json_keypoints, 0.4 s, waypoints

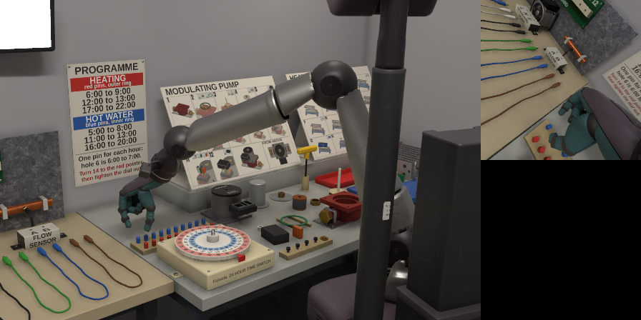R 424 473 58, 0 -1 -100, 71 70 -1, 22, tips 15 21 124, 15 73 126, 6 44 74, -10 41 66, -21 39 59. Base. Camera -823 703 585, 89 -35 -28, -36 -93 1
{"arm": {"points": [424.4, 474.2, 177.9, 409.4, 458.1, 58.0, 439.5, 487.9, 57.7], "thumb": [14.7, 21.1, 124.4], "index": [15.2, 72.9, 125.7], "middle": [6.4, 43.9, 73.8], "ring": [-9.7, 40.5, 66.0], "little": [-21.2, 38.6, 59.3]}, "base": [0.0, 0.0, 0.000]}

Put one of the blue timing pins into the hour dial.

{"arm": {"points": [423.7, 472.8, 171.5, 411.2, 455.4, 51.5, 437.1, 489.3, 51.5], "thumb": [14.6, 21.2, 124.4], "index": [15.0, 72.8, 125.7], "middle": [6.3, 44.1, 73.6], "ring": [-9.8, 40.2, 65.5], "little": [-20.8, 38.8, 58.7]}}
